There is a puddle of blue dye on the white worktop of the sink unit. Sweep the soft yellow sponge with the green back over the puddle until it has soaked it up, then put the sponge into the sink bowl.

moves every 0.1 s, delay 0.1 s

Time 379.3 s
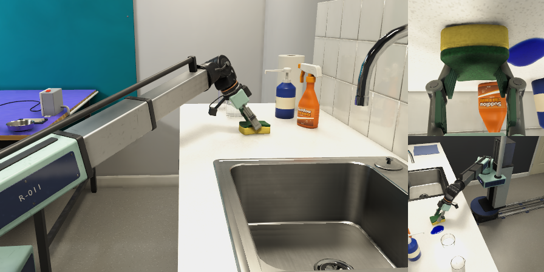C516 R546583564556582512479500598048e501540536

R495504524
R494503528
R493502528
R493502529
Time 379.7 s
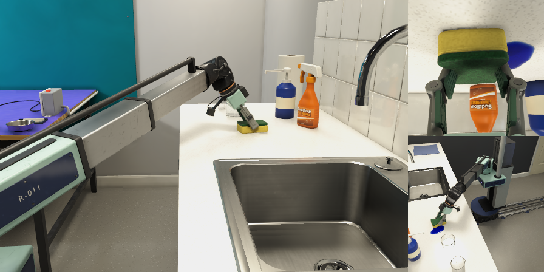C516 R545583571556582512479500598048e500542543

R494502528
R494502528
R494502527
R494502527
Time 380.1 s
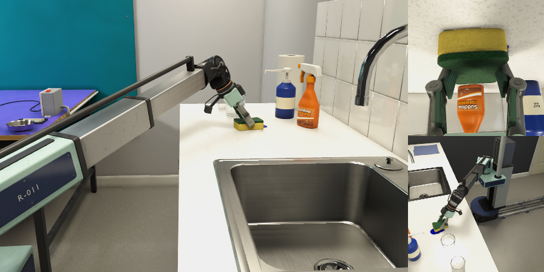C516 R543583579556582512479500598048e498542551

R495502527
R497502527
R503502526
R510502523
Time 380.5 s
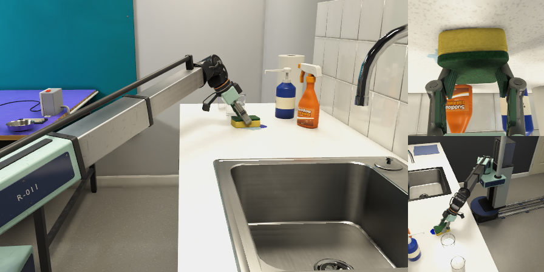C516 R541583588556582512479500598048e497542560

R518502518
R523502512
R525502504
R525502495
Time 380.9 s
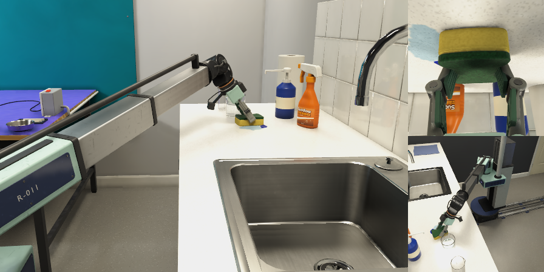C516 R547583594556582512479500598048e502541566

R521502486
R516502479
R510502475
R507502474
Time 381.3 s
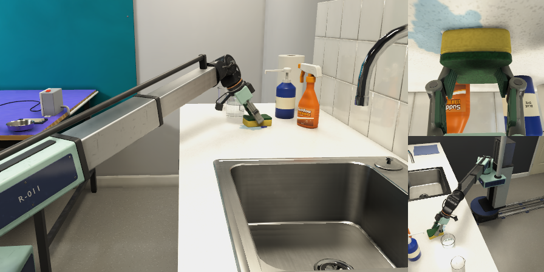C516 R553584590556582512479500598048e508541563

R507502473
R507501472
R507501472
R506502472
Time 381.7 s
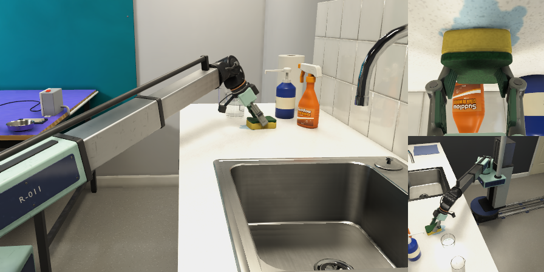C516 R555583581556582512479500598048e510542554

R506502472
R506502472
R506502472
R506502474
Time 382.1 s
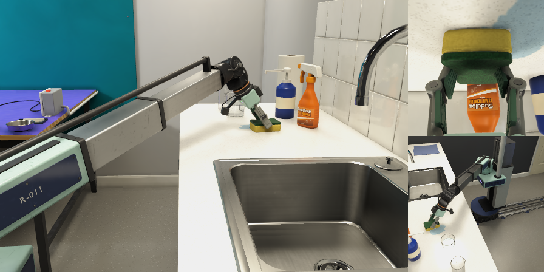C516 R557583573556582512479500598048e511542546

R504502481
R503502489
hold
hold
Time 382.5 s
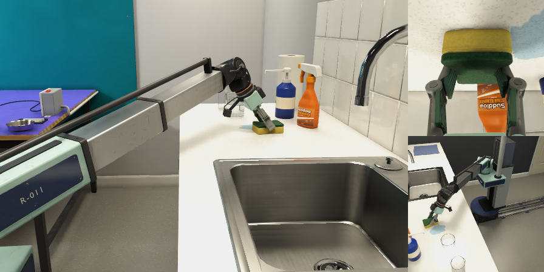C516 R558584566556582512479500598048e512542539

hold
R501500499
R500496499e500495500
R500489499e499488500
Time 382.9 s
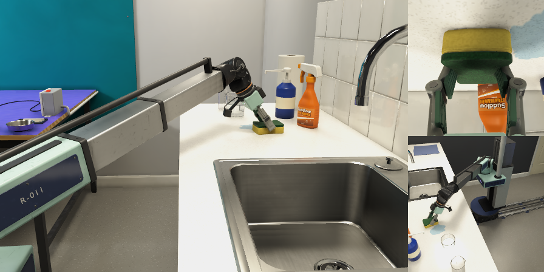C516 R558583566556582512479500598048e512542539

R500480499e500480500
R500472500
hold
R500490500e500490500
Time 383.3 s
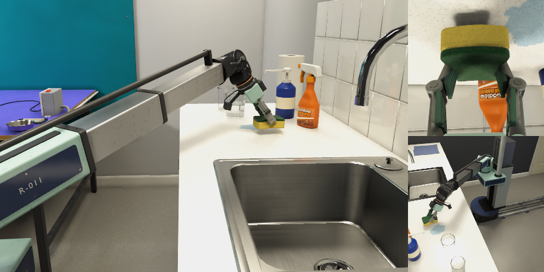C516 R559576566556582512479500598048e512536539

R500495500e500494500
R500487500e499486500
R500478500e500478500
R500473500e500473500
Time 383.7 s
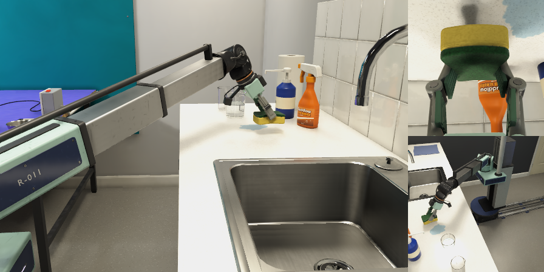C516 R559573566556582512479500598048e512532539

R500473500e500473500
R500474500e500474500
R500476500e500476500
R500479500e499478500
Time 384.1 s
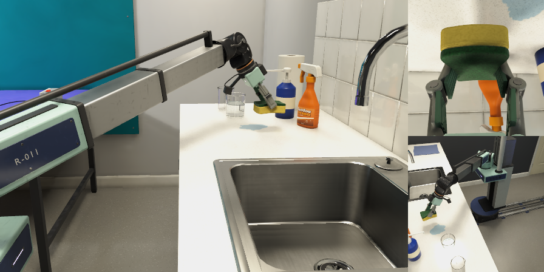C516 R559564566556582512479500598048e512523539

R500478500e500478500
R500477500e500477500
R500476500e500476500
R500480500e500479500
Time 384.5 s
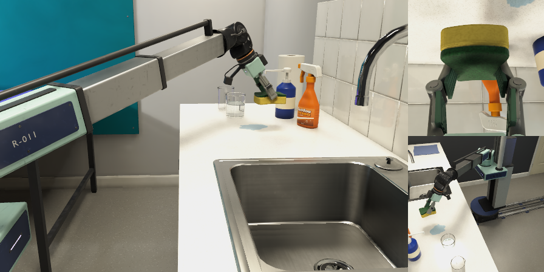C516 R559556566556582512479500598048e512515539

R500487500
hold
hold
hold
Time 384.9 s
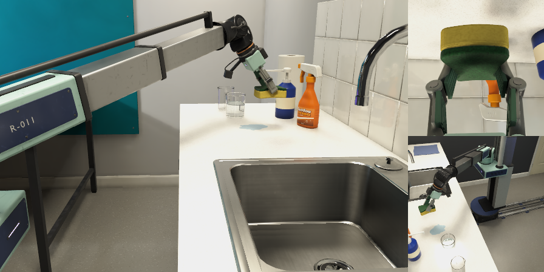C516 R559552566556582512479500598048e512510539

R501499498
R503502489500502500500
R506505477500503501500
R510508461500505501500
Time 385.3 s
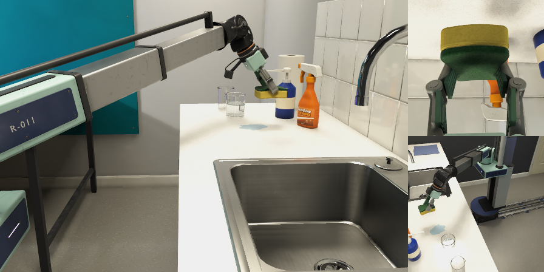C516 R559552564556582511480500598048e513510538

R513511449500506502500
R515512441500507502500
R517513437500508503500
R517514436500508503500
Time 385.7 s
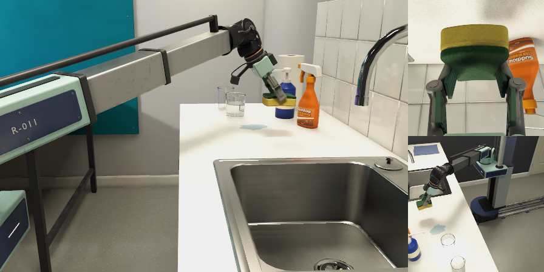C516 R563556547555583507487500599048e516512526

R517514436500508503500
R517514436500508502500
R516513436500509502500
R516514436500509502500
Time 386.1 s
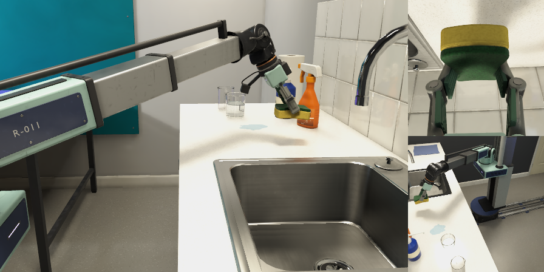C516 R569560524553585503497499600048e522516508

R516513436500508503500
R517514436500508503500
R517513436499508503500
R517514436499508503500
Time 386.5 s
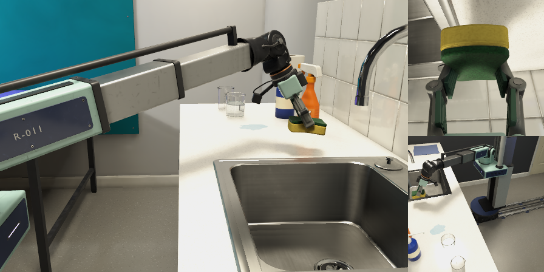C516 R575565502550587498507499600048e527520490

R516515437500508502500
R516520438500509502500
R515527442500509502500
R514535449499507502500
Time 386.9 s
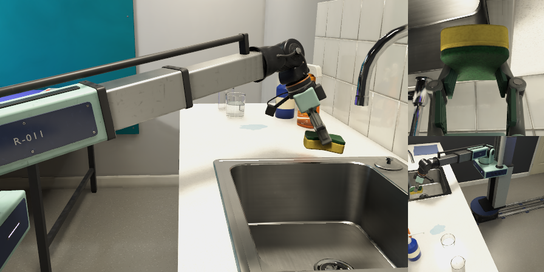C516 R580571481547588493516499599048e533524473

R511542457
R508550467500502501500
R506555475
R505558481
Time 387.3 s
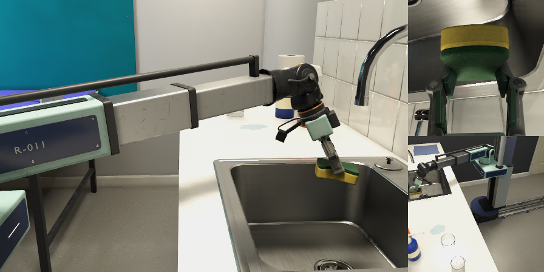C516 R584586467545589491521500598048e537535460

R504559485
R503559486
R503558487
R503551488
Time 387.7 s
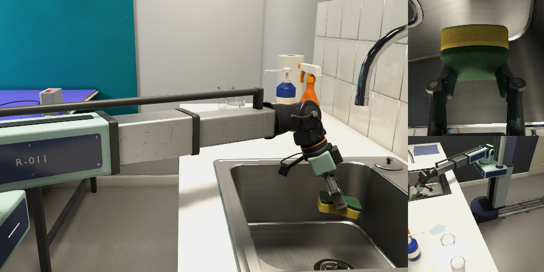C516 R585607461545589490522500598048e538553455

R502543491
R501532494
R500523497
R500518499
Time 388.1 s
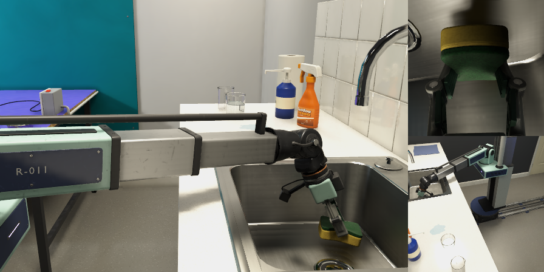C516 R586621458545589490521500598048e539567452

R500514500
R500510500
hold
hold
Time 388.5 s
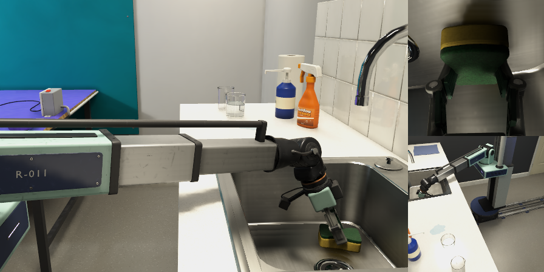C516 R586625458545589490521500598048e539571452

hold
hold
R500501500500500500538
hold
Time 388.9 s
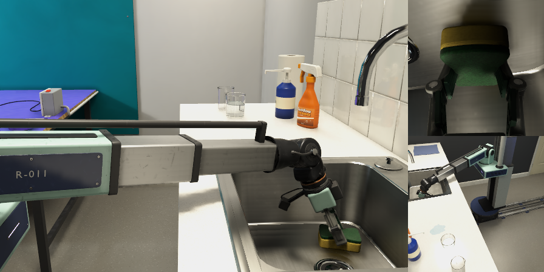C516 R586625458545589490521500598048e539572452

hold
hold
hold
hold
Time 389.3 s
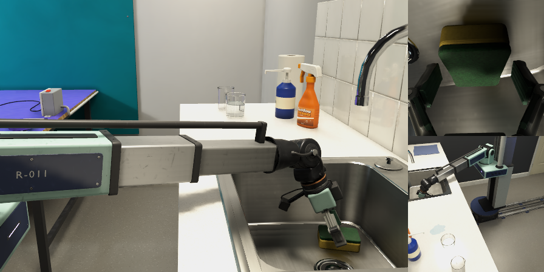C516 R586626458545589490521500598087e539572452

R500494500
R499484500
R497469500499500499500
R495453500499500497500
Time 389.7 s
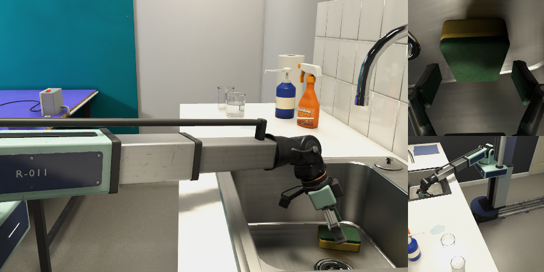C516 R586623458545589490522500598086e539570452

R492441500
R489435499499500497500
R486434499499500496500
R483434498499500496500
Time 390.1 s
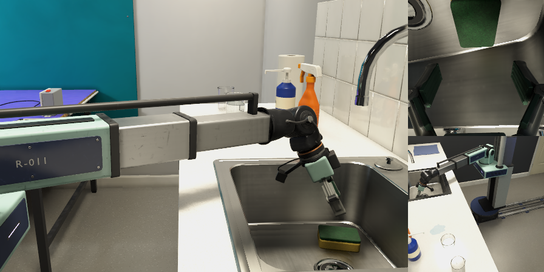C516 R584606458548587490521500598086e535555452

R479435498499500496500
R477437498499500496500
R477444499
R481455499500500497500
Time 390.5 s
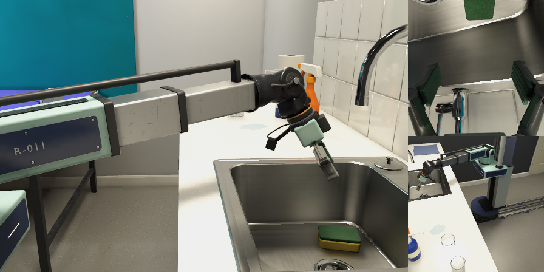C516 R576581457552585489521500598086e526537451

R487470499
R493485499
hold
hold
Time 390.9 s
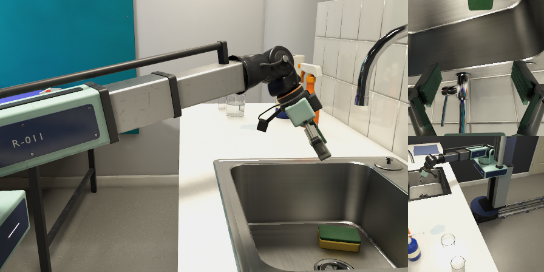C516 R572571457554584489521499598086e520527451

hold
hold
hold
hold
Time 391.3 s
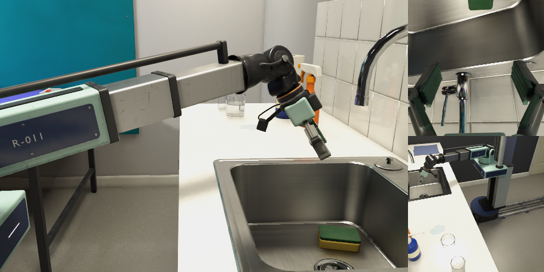C516 R571571457554584489521499598086e520527451

hold
hold
hold
hold
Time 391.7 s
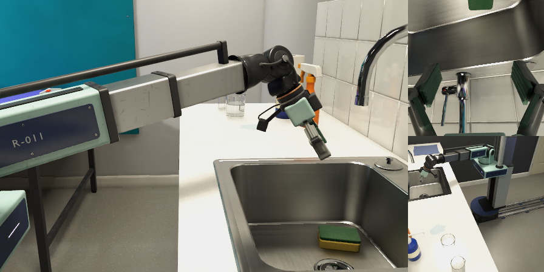C516 R571571457554584489521499598086e520527451

hold
hold
hold
hold
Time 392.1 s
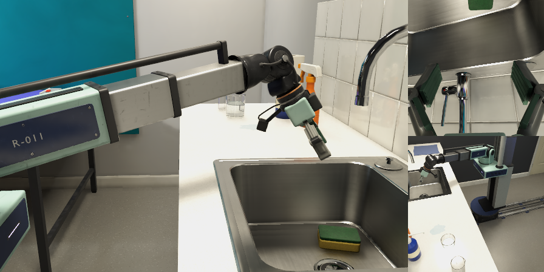C516 R571571457554584489521499598086e520527451

hold
hold
hold
hold
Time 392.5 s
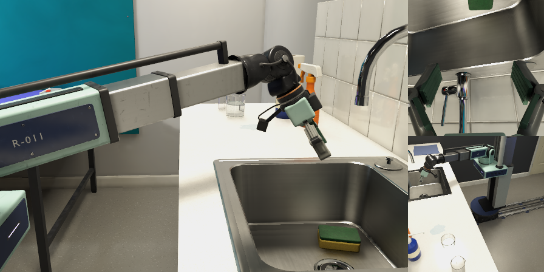C516 R571571457554584489521499598086e520527451

done
